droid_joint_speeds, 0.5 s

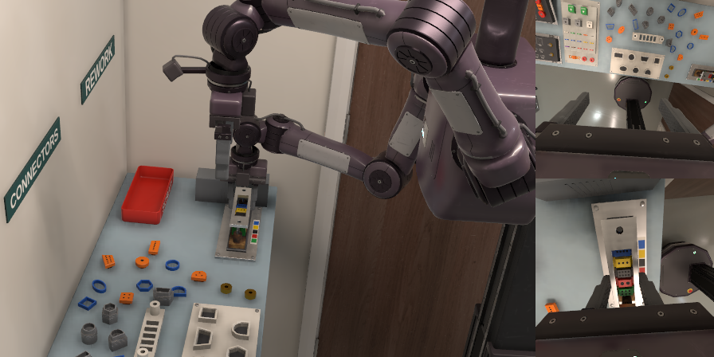R joints 12 2 29 85 -34 -97 -83, 475 -379 90, 0 0 -100, -100 4 0, 43. L joints 147 19 -133 89 -75 53 145, 508 154 522, 0 0 -100, 0 -100 0, 110. Torso joints 929. Base. Camera 470 1276 1138, -3 -86 -51, -100 -1 7

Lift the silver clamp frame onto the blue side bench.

[0.03, -0.17, -0.16, 0.09, -0.38, -0.13, -0.44, 0.70, 0.00, 0.00, 0.00, 0.00, 0.00, 0.00, 0.00, 0.00, 0.000, 0.000, 0.000, 0.000]
